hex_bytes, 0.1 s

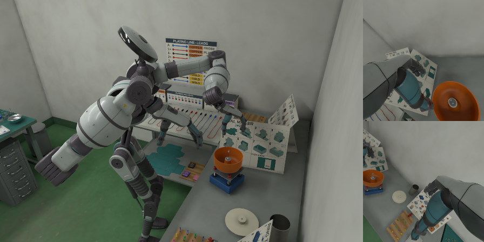R -29 553 787, 1 100 0, 99 -1 -11, 119, tips 21 -14 152, 30 130 154, 6 130 155. L 266 792 1231, 2 100 -6, -96 0 -29, 93, tips 22 -3 153, 34 -115 155, 9 -117 154. Base. Camera 1127, -2 51 86, 100 3 0

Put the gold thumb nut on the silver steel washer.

80080080080080080000080080080080080080080080080071573C8127FF7F77EB6047FF7D280180182A80080082C800800800800
